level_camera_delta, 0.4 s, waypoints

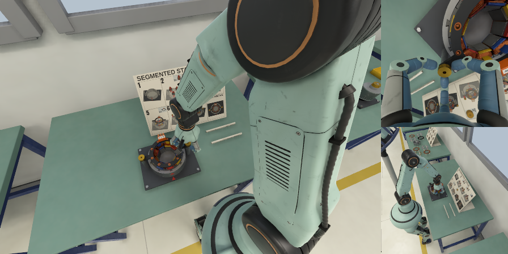R -11 600 318, 1 100 1, -66 0 75, 31, tips 0 -24 132, 20 12 132, -20 12 132. Base. Camera 698, 0 83 56, 100 0 0

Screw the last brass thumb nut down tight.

R500500500499404499500t500501500i500500500m501500500 B500500500
